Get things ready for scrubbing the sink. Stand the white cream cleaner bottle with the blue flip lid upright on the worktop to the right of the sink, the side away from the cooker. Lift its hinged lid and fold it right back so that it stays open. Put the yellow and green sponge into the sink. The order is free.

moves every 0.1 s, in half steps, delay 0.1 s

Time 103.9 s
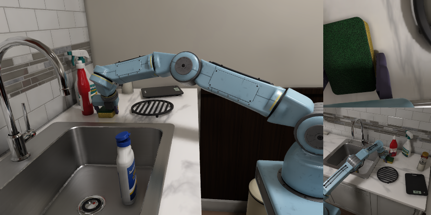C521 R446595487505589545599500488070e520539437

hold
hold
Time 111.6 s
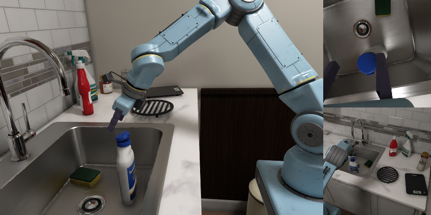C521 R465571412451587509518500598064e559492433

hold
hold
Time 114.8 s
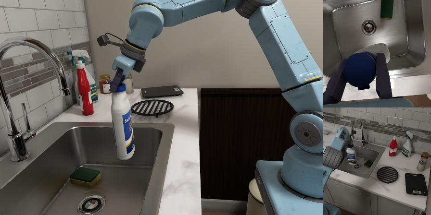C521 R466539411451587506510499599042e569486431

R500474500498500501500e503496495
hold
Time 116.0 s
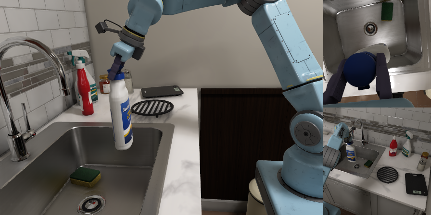C521 R466535411450587505511500599042e571485431

R532490560500514500500
R539490579500520500500
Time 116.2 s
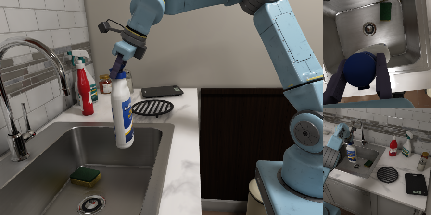C521 R469535416450587507514501599042e574484432

R544488590500522500500
R548488593498524499500
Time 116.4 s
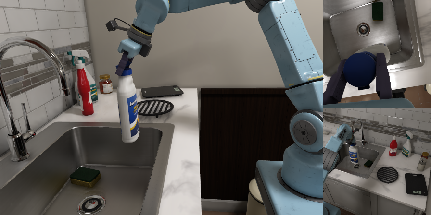C521 R473534425451587511522500597042e580483432

R548488593498524499500
R547488595499524502500e543496509
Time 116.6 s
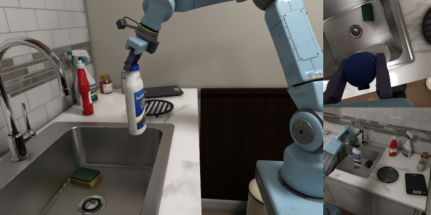C521 R478533435453587515531500595042e585482433

R547490595499524502500e541498511
R549492596500526500500e537500510
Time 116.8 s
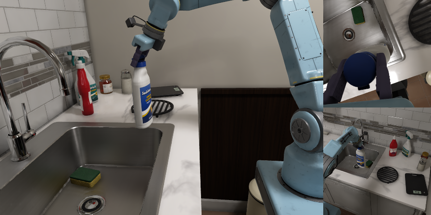C521 R483533446454587520539500592042e589482434

R548492593500524500500e530500510
R547494595498524501500
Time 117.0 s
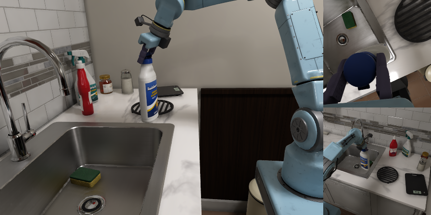C521 R489532456457587524548499588042e592482435

R550494598498524501500
R549496596500524500500
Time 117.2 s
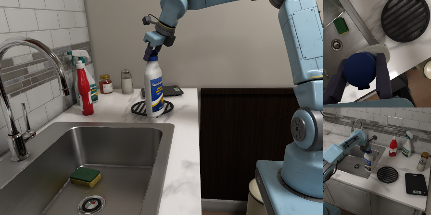C521 R494532467459587527556500583042e595482436

R548496593499524502500
R548500593499524502500
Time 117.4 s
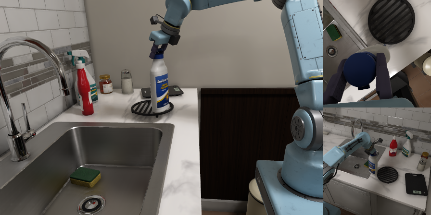C521 R499532477461587532563500578042e597483438

R549500596499524502500
R549502594500524500500
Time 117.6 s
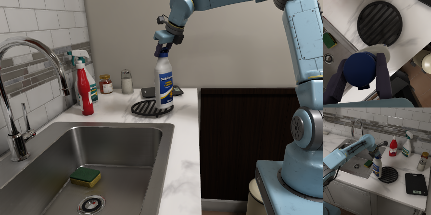C521 R505533488464587535570500572042e598484440

R548502591498524499500e508520531
R548502591498524501500
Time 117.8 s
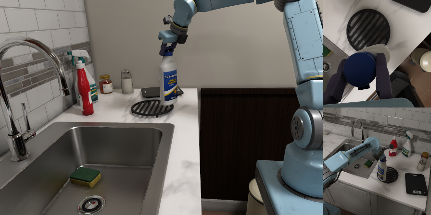C521 R510534498468587538576499565042e599486443

R546502593499524502500
R545500587501522502500
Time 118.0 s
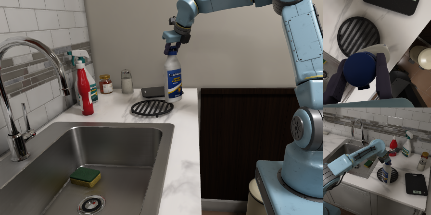C521 R515534509471587540582500558042e599489447

R536502568500518500500
R526506548499514502500
